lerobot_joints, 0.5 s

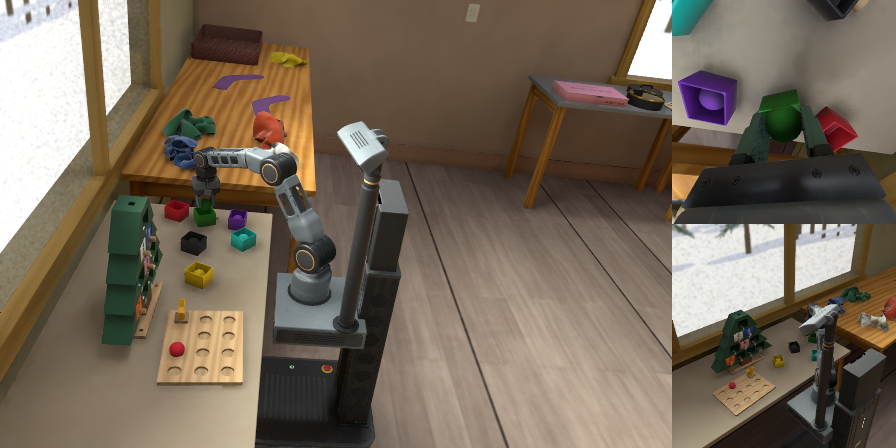R joints 37 30 80 0 71 31, 473 -308 119, 0 1 -100, 92 38 0, 40. Torso joints 393. Base. Camera 221 1678 1261, -11 -85 -51, -99 5 13
{"j1.pos": 36.8, "j2.pos": 29.7, "j3.pos": 79.8, "j4.pos": 0.2, "j5.pos": 70.8, "j6.pos": 30.6, "grip.pos": 43, "t1.pos": 392.6, "forward.pos": 0.0, "left.pos": 0.0, "turn_left.pos": 0.0}

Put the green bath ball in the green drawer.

{"j1.pos": 40.1, "j2.pos": 36.5, "j3.pos": 69.0, "j4.pos": 0.0, "j5.pos": 74.4, "j6.pos": 27.4, "grip.pos": 41, "t1.pos": 392.6, "forward.pos": 0.1, "left.pos": 0.0, "turn_left.pos": 0.0}
